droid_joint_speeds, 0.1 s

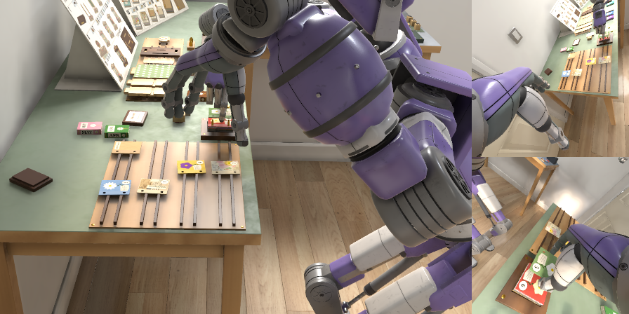R joints 88 78 -52 115 118 -75 -61, 401 -247 65, 0 3 -100, -4 100 3, 34, tips 15 13 124, 15 81 125, 6 44 69, -10 42 61. L joints 139 77 -58 97 116 -100 -15, 420 340 323, 0 -1 -100, -67 75 0, 96, tips 15 12 123, 21 -106 124, 4 -106 125, -13 -107 122. Torso joints 307. Base. Camera 417 1060 676, -4 -87 -49, -100 2 4

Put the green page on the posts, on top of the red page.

[-0.15, 0.06, -0.05, -0.10, 0.00, 0.08, -0.24, 0.80, 0.000, 0.000, 0.000, -0.003, -0.015, 0.002, 0.000, 0.000, 0.000, 0.000, 0.000, 0.000, 0.00, 0.00, 0.00, 0.00, 0.00, 0.00, 0.00, 0.00, 0.000, 0.000, 0.000, 0.000, 0.000, 0.000, 0.000, 0.000, 0.000, 0.000, 0.000, 0.000, 0.000, 0.000, 0.000, 0.00]
